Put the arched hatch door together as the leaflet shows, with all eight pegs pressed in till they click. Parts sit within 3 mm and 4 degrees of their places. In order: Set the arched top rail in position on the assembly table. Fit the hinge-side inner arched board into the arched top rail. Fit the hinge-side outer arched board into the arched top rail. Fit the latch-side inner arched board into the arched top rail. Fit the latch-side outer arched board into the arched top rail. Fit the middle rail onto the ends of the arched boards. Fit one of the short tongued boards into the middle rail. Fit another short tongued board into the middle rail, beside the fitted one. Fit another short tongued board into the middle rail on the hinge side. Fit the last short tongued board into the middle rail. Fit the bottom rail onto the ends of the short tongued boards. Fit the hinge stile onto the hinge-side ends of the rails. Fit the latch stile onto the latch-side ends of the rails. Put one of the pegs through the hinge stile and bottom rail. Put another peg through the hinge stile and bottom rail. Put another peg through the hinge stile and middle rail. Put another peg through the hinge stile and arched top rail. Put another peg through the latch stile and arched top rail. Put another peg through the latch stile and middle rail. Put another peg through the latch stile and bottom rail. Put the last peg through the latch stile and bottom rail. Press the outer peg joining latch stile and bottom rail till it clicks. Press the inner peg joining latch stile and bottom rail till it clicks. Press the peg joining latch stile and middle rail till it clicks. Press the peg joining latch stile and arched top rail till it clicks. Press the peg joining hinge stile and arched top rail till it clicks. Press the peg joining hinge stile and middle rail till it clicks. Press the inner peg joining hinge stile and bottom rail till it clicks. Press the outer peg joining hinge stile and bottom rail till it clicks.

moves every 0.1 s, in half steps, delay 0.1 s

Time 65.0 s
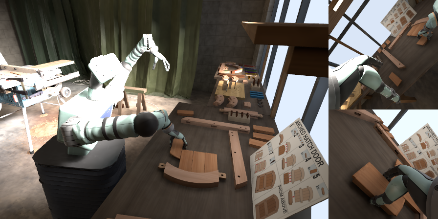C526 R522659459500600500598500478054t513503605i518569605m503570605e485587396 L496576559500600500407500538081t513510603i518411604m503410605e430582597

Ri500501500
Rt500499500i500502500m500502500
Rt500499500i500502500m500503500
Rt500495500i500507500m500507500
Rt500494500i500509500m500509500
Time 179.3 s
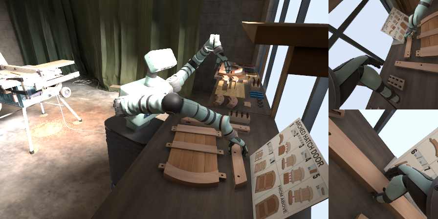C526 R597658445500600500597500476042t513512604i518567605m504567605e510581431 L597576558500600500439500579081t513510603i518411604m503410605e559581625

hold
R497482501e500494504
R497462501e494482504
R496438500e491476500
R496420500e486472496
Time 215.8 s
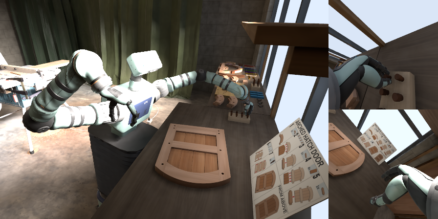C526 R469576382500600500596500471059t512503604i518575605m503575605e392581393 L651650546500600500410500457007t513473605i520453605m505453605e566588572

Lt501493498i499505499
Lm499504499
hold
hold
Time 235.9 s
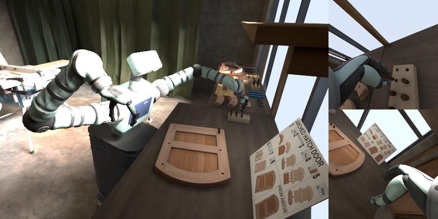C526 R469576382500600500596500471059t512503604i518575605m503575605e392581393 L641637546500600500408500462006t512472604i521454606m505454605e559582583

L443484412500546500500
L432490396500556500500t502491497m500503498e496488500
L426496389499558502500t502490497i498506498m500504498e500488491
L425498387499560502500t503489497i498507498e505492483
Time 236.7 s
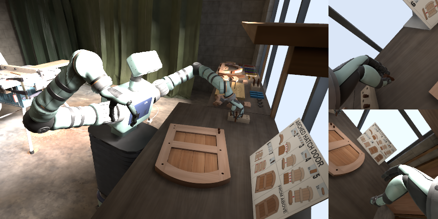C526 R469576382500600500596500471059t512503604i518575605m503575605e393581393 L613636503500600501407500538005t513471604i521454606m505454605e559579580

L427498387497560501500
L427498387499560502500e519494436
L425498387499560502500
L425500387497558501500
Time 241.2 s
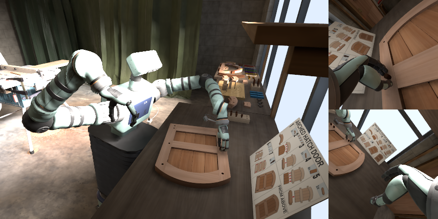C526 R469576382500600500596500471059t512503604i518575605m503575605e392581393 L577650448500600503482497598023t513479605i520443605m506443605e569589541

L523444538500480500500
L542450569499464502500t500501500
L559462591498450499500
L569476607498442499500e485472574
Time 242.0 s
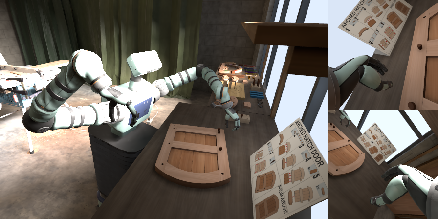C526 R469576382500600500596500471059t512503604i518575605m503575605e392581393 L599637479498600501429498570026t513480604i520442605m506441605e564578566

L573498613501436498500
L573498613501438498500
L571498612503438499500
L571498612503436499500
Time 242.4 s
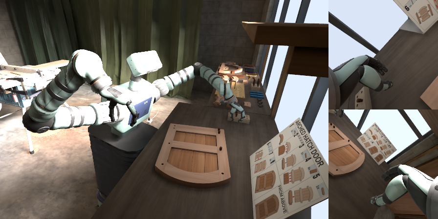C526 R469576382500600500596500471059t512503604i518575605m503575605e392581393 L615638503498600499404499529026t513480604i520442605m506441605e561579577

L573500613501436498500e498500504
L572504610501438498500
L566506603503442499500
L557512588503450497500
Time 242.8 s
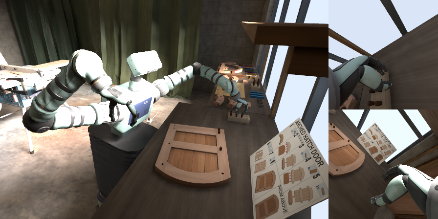C526 R469576382500600500596500471059t512503604i518575605m503575605e392581393 L631638527499600498402498482026t513480604i520442605m506441605e560579580

L536510557503468497500
L517504527503484499500
L504500511
hold
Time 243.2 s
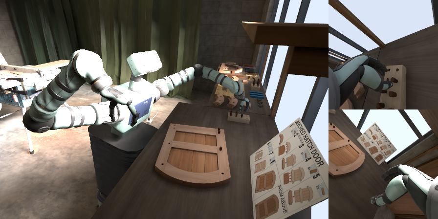C526 R469576382500600500596500471059t512503604i518575605m503575605e392581393 L640641541499600500410499456026t513480604i520442605m506441605e561581578

hold
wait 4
L498496499
hold
hold
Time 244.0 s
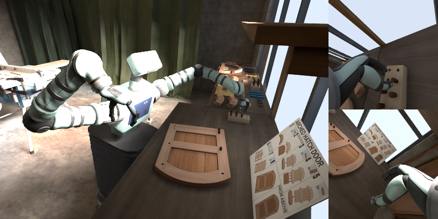C526 R469576382500600500596500471059t512503604i518575605m503575605e392581393 L640641540499600500410500457026t513480604i520442605m506441605e562581577

L497498501
hold
L497500501
L496510500
L494522499
L494532499499500497500
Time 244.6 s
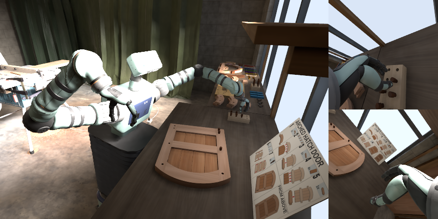C526 R469576382500600500596500471059t512503604i518575605m503575605e392581393 L640642540499600500410500457026t513480604i520442605m506441605e562582577

L496536500
L497524501
Lt500497500i500503500m500503500
Lt500495500i500505500m500505500
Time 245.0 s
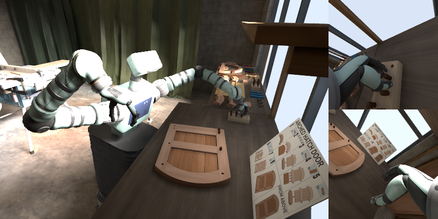C526 R469576382500600500596500471059t512503604i518575605m503575605e392581393 L639649540500600500410500456026t513480604i520442605m506441605e562584577

Lt500495500i500505500m500505500
Lt500496500i500505500m500505500
L499498502t500496500i500505500m500505500
Lt500496500i500505500m500505500
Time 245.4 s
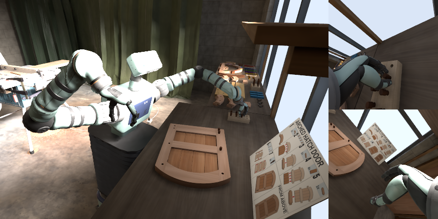C526 R469576382500600500596500471059t512503604i518575605m503575605e392581393 L639649540501600500410500457015t513475604i520447605m506447605e562584577

Lt500496500i500506500m500505500
Lt500495500i500506500m500505500
Lt500498499i500501499m500501499
Lt500494498i499502499m500502499
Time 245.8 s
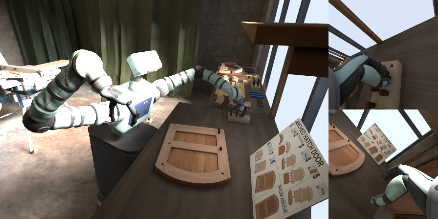C526 R469576382500600500596500471059t512503604i518575605m503575605e392581393 L639650540501600500410500457007t513472605i520452606m506452606e562584577

Lt501490497i499504498m499504498
Lt501488496i499505498m499505498
hold
Li498506498m500506497
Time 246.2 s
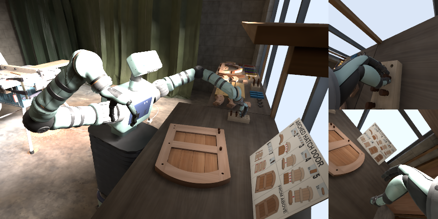C526 R469576382500600500596500471059t512503604i518575605m503575605e392581393 L639650540500600500410500457005t513470604i520453605m505452605e562584577

hold
hold
L498486499
L497474501
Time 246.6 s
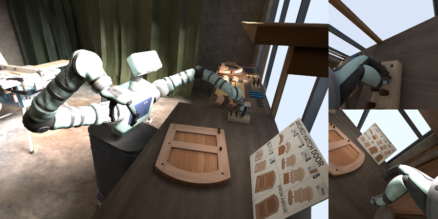C526 R469576382500600500596500471059t512503604i518575605m503575605e392581393 L639650540501600500410500457005t513470604i520453605m505452605e562584577

L497458501
L496448498e496480494
L493448491500504500500
L485458474500510500500
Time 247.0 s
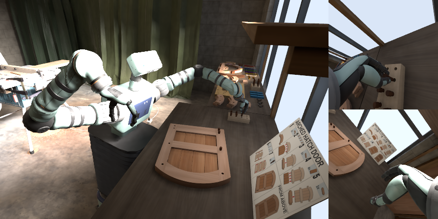C526 R469576382500600500596500471059t512503604i518575605m503575605e392581393 L639642540501600500410500457005t513470604i520453605m505452605e561581578

L467474440502524501500
L451484407502536501500
L441492391499542502500
L437494385497546501500
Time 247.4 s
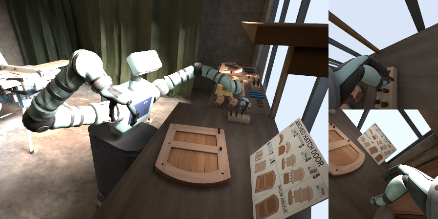C526 R469576382500600500596500471059t512503604i518575605m503575605e392581393 L633636527500600501404501473005t513470604i520453605m505452605e561578577

L437496383497548501500e510492461
L436498381499546502500e511488450
L436498381500546500500e512492448
L437496383500548500500e515500441
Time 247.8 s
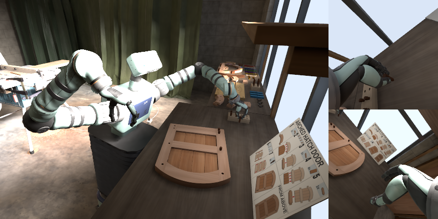C526 R469576382500600500596500471059t512503604i518575605m503575605e393581393 L619636501500600500400500507005t513470604i520453605m505452605e562576569

L437498383499548502500e512500438
L437498383497546501500
L437498383497546501500
L438498381497546501500
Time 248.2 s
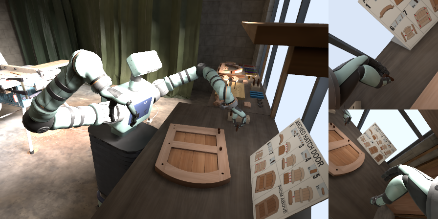C526 R469576382500600500596500471059t512503604i518575605m503575605e392581393 L605636475500600501409500542005t513470604i520453605m505452605e565576556

L438498381497546501500
L437496383497548501500
L437498383499548502500e493522412
L437498383498546499500
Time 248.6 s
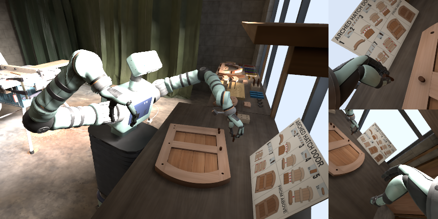C526 R469576382500600500596500471059t512503604i518575605m503575605e392581393 L590636446499600501433499574005t513470604i520453605m505452605e565580534

L437498383498546499500
L437504383497546501500
L442512388497544501500
L446520398498542499500t500490497i499506498
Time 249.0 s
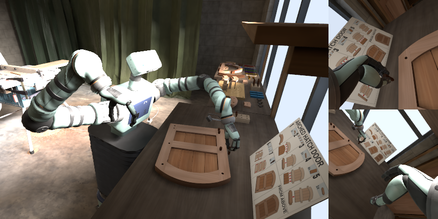C526 R468576382500600500596500471059t512503604i518575605m503575605e392581393 L578636423499600501458499591005t513470604i520453605m505452605e561586518

L461520429498530499500
L477516462497516501500
L490506487
L496500498498502499500
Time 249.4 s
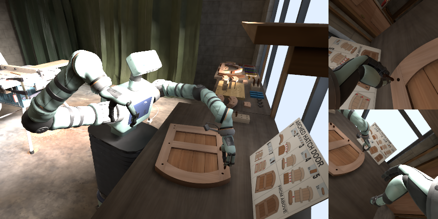C526 R469576382500600500596500471059t512503604i518575605m503575605e392581393 L569640406499600501480499598005t513470604i520453605m505452605e553595502

hold
L500498504498500499500
hold
hold
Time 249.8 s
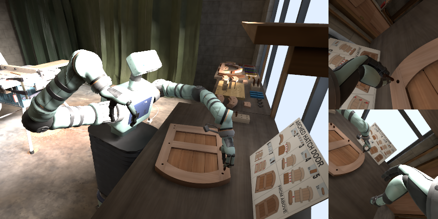C526 R469576382500600500596500471059t512503604i518575605m503575605e392581393 L569641405500600500481500598005t513470604i520453605m505452605e552596501

L498496504
hold
hold
hold
L499496506
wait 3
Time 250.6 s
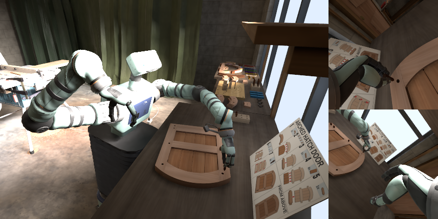C526 R469576382500600500596500471059t512503604i518575605m503575605e392581393 L569641406500600500481500598005t513470604i520453605m505452605e553596501

L496502505
L495508507498500499500
L494512508497500501500
L494512508497500501500
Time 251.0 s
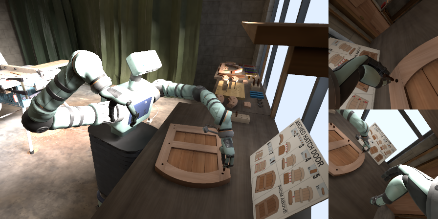C526 R469576382500600500596500471059t512503604i518575605m503575605e392581393 L568642406500600499481500598005t513470604i520453605m505452605e553596502

L496512505e500504500
L498514504
L498520504
L498524504
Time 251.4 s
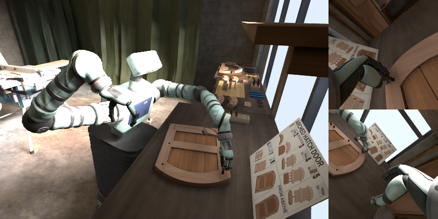C526 R469576382500600500596500471059t512503604i518575605m503575605e392581393 L568646406500600499481501598005t513470604i520453605m505452605e554597503

L498520504
L498514504
hold
Lt500492497i499504498m500504498
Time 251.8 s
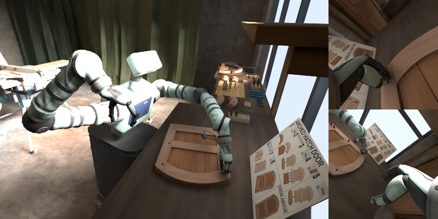C526 R469576382500600500596500471059t512503604i518575605m503575605e392581393 L568651406499600499481501598005t513470604i520453605m505452605e555600503

Lt500497499i500501499m500501499
Lt500501500i500499500m500499500
Lt500501500i500499500m500499500
Lt500502500i500498500m500498500
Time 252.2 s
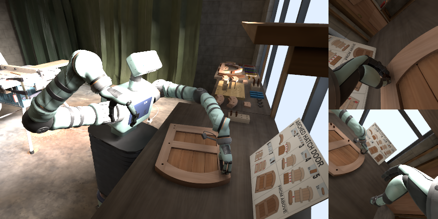C526 R469576382500600500596500471059t512503604i518575605m503575605e392581393 L568651406499600499481501598008t513472604i520452605m505451605e555600503

Lt500502500i500498500m500498500
Lt500506500i500493500m500494500
Li500493500m500494500
hold
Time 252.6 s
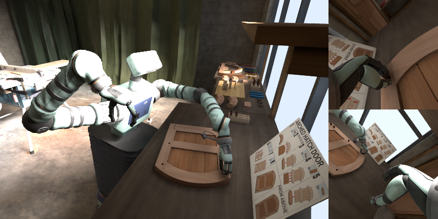C526 R469576382500600500596500471059t512503604i518575605m503575605e392581393 L568651406499600499481501598016t512476604i520447605m505447605e555600503

hold
hold
hold
L501474507t500502500i500498500m500498500
L504452515498496499500
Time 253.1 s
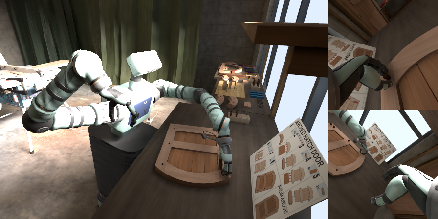C526 R469576382500600500596500471059t512503604i518575605m503575605e392581393 L568650406499600499481501598022t512478604i520443605m505444605e555600503

L514444543498486499500
L529448574500476500500
L543460602502466501500e533440584
L551476618502458501500
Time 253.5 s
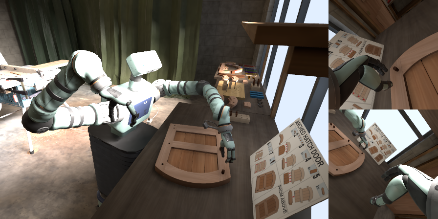C526 R469576382500600500596500471059t512503604i518575605m503575605e392581393 L573639417500600498468502595025t512480604i520442605m505442605e559591512

L554488626500454500500
L554496626500456500500
L554498626502456501500
L556498627504454502500e504480587
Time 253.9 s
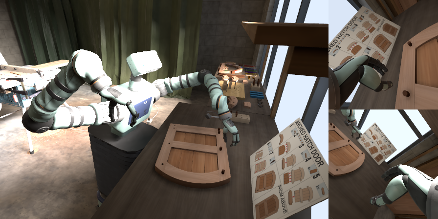C526 R469576382500600500596500471059t512503604i518575605m503575605e392581393 L585638444501600498439503579026t512480604i520442605m505442605e565580534

L556498627502454501500e498482584
L554498626502456501500e495488583
L553498628502456501500e492496577
L554498626502454501500e488498578
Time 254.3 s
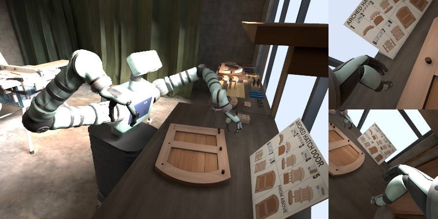C526 R469576382500600500596500471059t512503604i518575605m503575605e392581393 L597638471501600498416502554026t512480604i520442605m505442605e565576555

L554498626502454501500e486500568
L556500627502456501500e484502563
L556500627502456501500
L554498626502454501500
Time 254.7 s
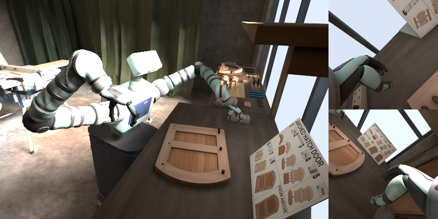C526 R469576382500600500596500471059t512503604i518575605m503575605e392581393 L609638498501600498403501524026t512480604i520442605m505442605e562576572

L554498626502454501500
L554498626502456501500
L556500627502454501500
L555502624503454499500
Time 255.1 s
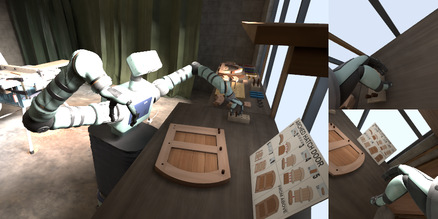C526 R469576382500600500596500471059t512503604i518575605m503575605e392581393 L621638524500600499400500490026t512480604i520442605m505442605e557579584

L552506621503456499500
L546510610502462501500e496506509
L533510580500472500500e500502500
L518506545501484498500
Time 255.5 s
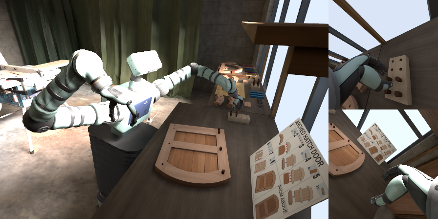C526 R469576382500600500596500471059t512503604i518575605m503575605e392581393 L632640549499600499408499461026t512480604i520442605m505442605e555581589

L506502520
L501498507503498499500
hold
hold
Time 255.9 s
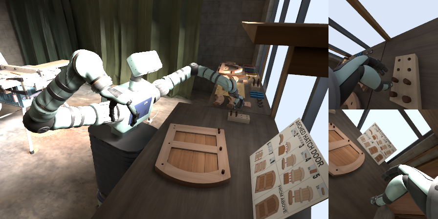C526 R469576382500600500596500471059t512503604i518575605m503575605e393581393 L634641553500600500410500456026t512480604i520442605m505442605e555582589

hold
hold
L498496499
L497498497
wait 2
